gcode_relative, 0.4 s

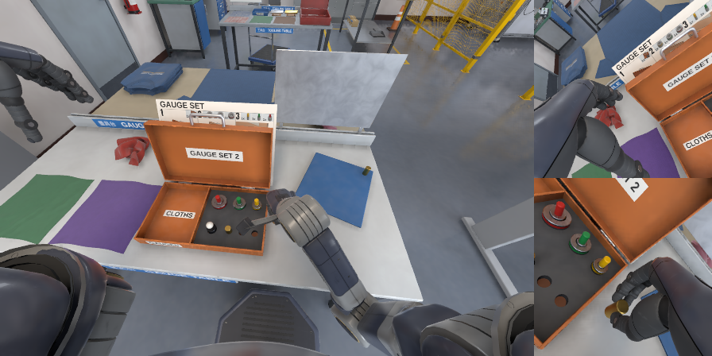R 355 6 103, 0 -1 -100, 95 30 0, 12, tips 14 33 124, 24 59 126, 6 61 125, -10 43 55, -22 42 51. L 368 399 413, 0 0 -100, -100 0 0, 96, tips 15 12 123, 21 -106 124, 4 -106 125, -13 -107 122, -28 -104 102. Base. Head 5 52. Camera 107 8 605, 61 5 -79, 9 -100 0

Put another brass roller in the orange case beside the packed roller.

T1 G91 G1 X-20.9 Y70.6 Z-8.0 A0.3 B0.0 C1.0 S0.0
